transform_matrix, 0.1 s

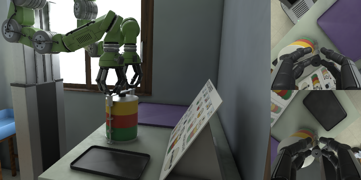R 475 -184 227, -1 0 -100, -57 -82 0, 17, tips 19 -17 146, 18 16 146, -18 21 147, -18 -19 146. L 467 -1 228, 0 0 -100, 57 82 0, 20, tips 18 18 146, 18 -18 145, -18 -20 146, -18 21 146. Base. Camera 878 -874 384, -40 90 -19, 91 40 1
right matrix: 0.821 -0.572 -0.005 0.475 -0.572 -0.821 0.003 -0.184 -0.006 0.001 -1.000 0.227; gripper: 0.017; thumb: 0.019 -0.017 0.146; index: 0.018 0.016 0.146; middle: -0.018 0.021 0.147; ring: -0.018 -0.019 0.146
left matrix: -0.820 0.572 -0.001 0.467 0.572 0.820 0.001 -0.001 0.001 0.000 -1.000 0.228; gripper: 0.020; thumb: 0.018 0.018 0.146; index: 0.018 -0.018 0.145; middle: -0.018 -0.020 0.146; ring: -0.018 0.021 0.146
base: 0.000 0.000 0.000

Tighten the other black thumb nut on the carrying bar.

right matrix: 0.620 -0.784 0.002 0.471 -0.784 -0.620 0.000 -0.188 0.001 -0.002 -1.000 0.227; gripper: 0.002; thumb: 0.019 -0.012 0.144; index: 0.018 0.006 0.142; middle: -0.018 0.007 0.142; ring: -0.018 -0.008 0.142
left matrix: -0.619 0.785 -0.002 0.470 0.785 0.619 0.002 0.003 0.003 -0.001 -1.000 0.228; gripper: 0.007; thumb: 0.018 0.013 0.144; index: 0.018 -0.009 0.143; middle: -0.018 -0.009 0.142; ring: -0.018 0.008 0.142
